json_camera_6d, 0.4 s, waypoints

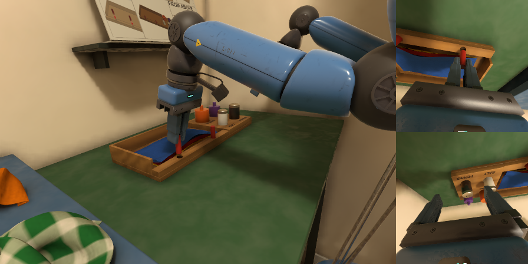R 215 -146 715, -36 73 57, -59 30 -75, 92. L -51 9 499, -15 87 46, -61 29 -74, 13. Base. Camera 249, -6 -94 -33
{"right": {"position": [0.215, -0.146, 0.715], "rotation": [0.722, 0.610, -0.327, -0.591, 0.297, -0.750], "gripper": 0.092}, "left": {"position": [-0.051, 0.009, 0.499], "rotation": [0.781, 0.391, -0.487, -0.607, 0.291, -0.740], "gripper": 0.013}, "base": [0.000, 0.000, 0.000]}

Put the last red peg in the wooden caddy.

{"right": {"position": [0.217, -0.147, 0.718], "rotation": [0.714, 0.614, -0.337, -0.603, 0.294, -0.742], "gripper": 0.092}, "left": {"position": [-0.050, 0.012, 0.501], "rotation": [0.781, 0.391, -0.487, -0.607, 0.291, -0.740], "gripper": 0.008}, "base": [0.000, 0.000, 0.000]}
